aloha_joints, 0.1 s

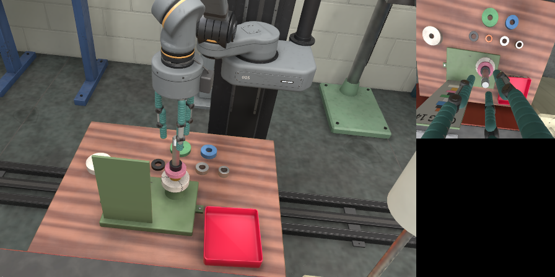R joints 58 -49 26 82 -25 87 -86, 525 -194 943, -1 0 -100, -78 63 1, 46. Torso joints 654. Base. Camera 1136 -118 1499, -74 0 -67, -7 99 8
[1.018, -0.859, 0.451, 1.423, -0.443, 1.521, -1.497, 0.36, 0.654, 0.000, 0.000, 0.000]

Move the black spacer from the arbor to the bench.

[1.062, -0.917, 0.515, 1.528, -0.361, 1.297, -1.403, 0.36, 0.654, 0.000, 0.000, 0.000]
